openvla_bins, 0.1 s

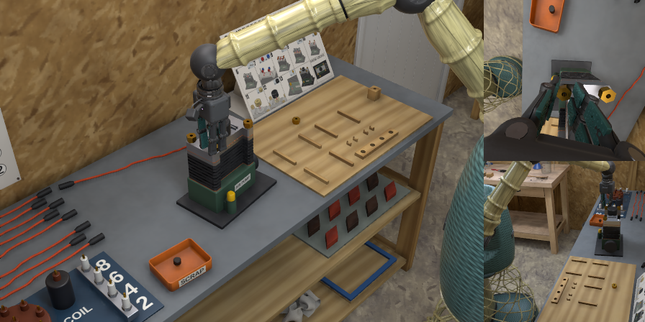R -73 -46 1610, 1 79 62, -60 -49 63, 25. Camera 1197, -1 -79 -62

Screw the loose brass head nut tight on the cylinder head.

128 128 128 128 128 128 72
